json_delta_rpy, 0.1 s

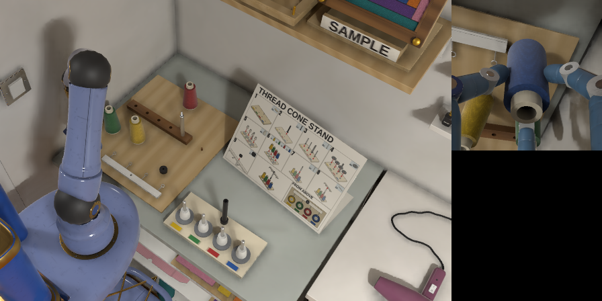R 326 269 123, 1 1 -100, 28 96 1, 39, tips 0 -28 146, 24 14 146, -23 13 146. Base. Camera -275 -647 1439, 50 32 -80, 59 -81 4

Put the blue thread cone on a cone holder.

{"arm": {"position": {"x": -0.1, "y": -21.8, "z": 7.5}, "rotation": {"roll": -0.1, "pitch": 0.0, "yaw": -0.5}, "grip": 0.17}}
